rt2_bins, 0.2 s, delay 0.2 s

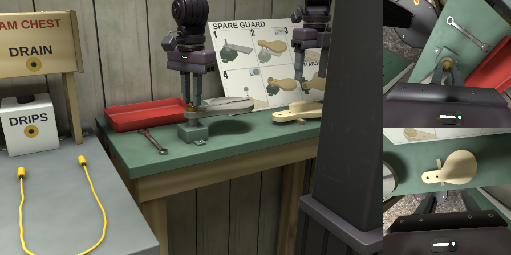R 331 -275 137, 0 0 -100, 1 -100 0, 70. L 361 60 102, 0 0 -100, 87 49 0, 20. Base. Camera -378 377 330, 86 -37 -35, -40 -92 -2

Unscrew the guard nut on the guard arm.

0 128 128 128 128 128 128 93 128 128 128 128 128 45 208 128 128 128
